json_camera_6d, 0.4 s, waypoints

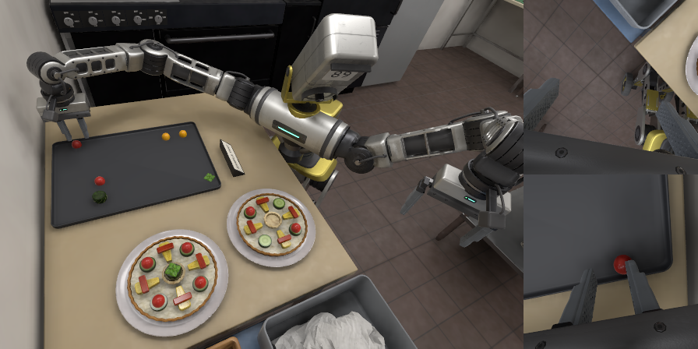R -540 -116 840, -13 66 74, -91 22 -35, 33. L 346 98 573, -14 66 74, -83 -48 27, 110. Base. Camera 675, 14 -66 -74
{"right": {"position": [-0.540, -0.116, 0.840], "rotation": [0.393, 0.723, -0.568, -0.910, 0.217, -0.354], "gripper": 0.033}, "left": {"position": [0.346, 0.098, 0.573], "rotation": [-0.535, 0.579, -0.616, -0.833, -0.481, 0.271], "gripper": 0.110}, "base": [0.000, 0.000, 0.000]}

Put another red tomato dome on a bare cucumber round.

{"right": {"position": [-0.558, -0.118, 0.847], "rotation": [0.405, 0.723, -0.560, -0.903, 0.219, -0.371], "gripper": 0.033}, "left": {"position": [0.346, 0.098, 0.573], "rotation": [-0.534, 0.579, -0.616, -0.834, -0.481, 0.271], "gripper": 0.110}, "base": [0.000, 0.000, 0.000]}
